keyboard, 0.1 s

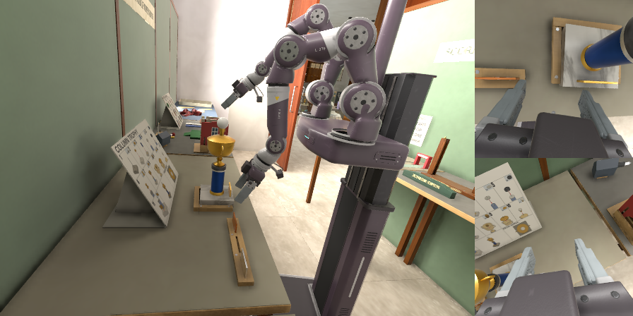R -38 126 1093, -65 75 10, 14 -1 99, 64. L 52 391 753, -44 89 9, 1 -10 99, 84. Base. Camera 484, 4 33 94, 99 -11 0

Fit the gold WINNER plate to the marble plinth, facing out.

L> r2 s23 k1 q1
